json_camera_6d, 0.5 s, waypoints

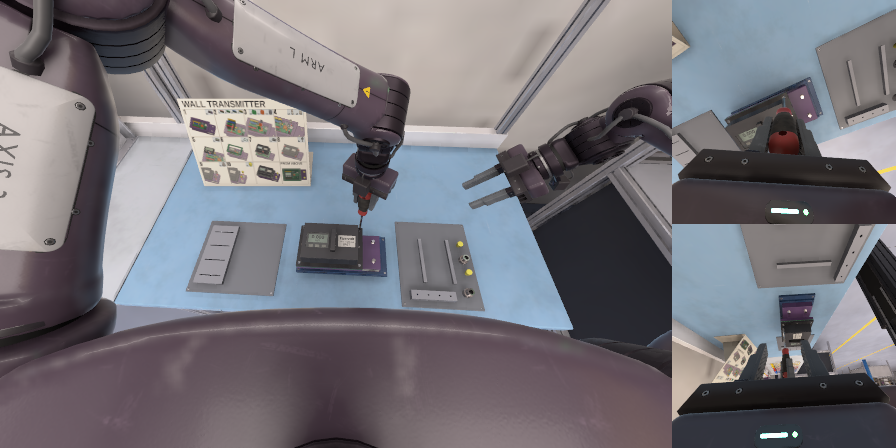R 324 -71 533, -67 37 65, -1 87 -50, 48. L 73 -57 571, 1 49 87, 84 46 -27, 33. Base. Head 0 60. Camera 692, 0 -49 -87
{"right": {"position": [0.324, -0.071, 0.533], "rotation": [0.747, 0.335, 0.574, -0.005, 0.866, -0.499], "gripper": 0.048}, "left": {"position": [0.073, -0.057, 0.571], "rotation": [0.535, -0.739, 0.410, 0.845, 0.463, -0.267], "gripper": 0.033}, "base": [0.000, 0.000, 0.000], "head": [0.001, 1.051]}

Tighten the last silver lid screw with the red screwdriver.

{"right": {"position": [0.324, -0.071, 0.533], "rotation": [0.747, 0.335, 0.574, -0.005, 0.866, -0.500], "gripper": 0.048}, "left": {"position": [0.072, -0.058, 0.572], "rotation": [0.983, 0.157, -0.096, -0.184, 0.858, -0.480], "gripper": 0.000}, "base": [0.000, 0.000, 0.000], "head": [0.002, 1.051]}
